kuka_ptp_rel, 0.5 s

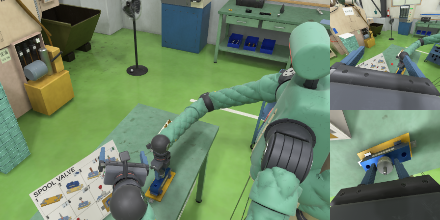R joints 53 18 -79 110 -125 99 92, 571 123 91, 0 0 -100, -12 -99 0, 51. L joints 3 46 41 131 -71 75 -37, 533 457 567, 59 -78 -19, -80 -54 -27, 110. Torso joints 827. Base. Camera 174 921 1169, 34 -72 -60, -90 -43 1

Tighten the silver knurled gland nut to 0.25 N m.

R: PTP_REL {A1 8.51, A2 0.89, A3 -9.04, A4 -0.02, A5 6.25, A6 -7.70, A7 -54.84}
